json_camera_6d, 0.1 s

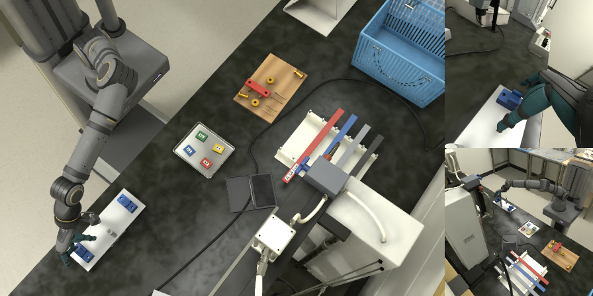R -393 289 1205, 28 52 80, -64 73 -25, 60, tips 13 -10 103, 13 88 104, 5 37 62. Base. Camera 1222, 0 -37 -93
{"arm": {"position": [-0.393, 0.289, 1.205], "rotation": [0.715, 0.443, -0.540, -0.639, 0.727, -0.250], "gripper": 0.060, "thumb": [0.013, -0.010, 0.103], "index": [0.013, 0.088, 0.104], "middle": [0.005, 0.037, 0.062]}, "base": [0.000, 0.000, 0.000]}

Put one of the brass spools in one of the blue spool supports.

{"arm": {"position": [-0.386, 0.273, 1.183], "rotation": [0.747, 0.414, -0.520, -0.605, 0.747, -0.275], "gripper": 0.060, "thumb": [0.013, -0.010, 0.103], "index": [0.013, 0.089, 0.103], "middle": [0.005, 0.037, 0.062]}, "base": [0.000, 0.000, 0.000]}
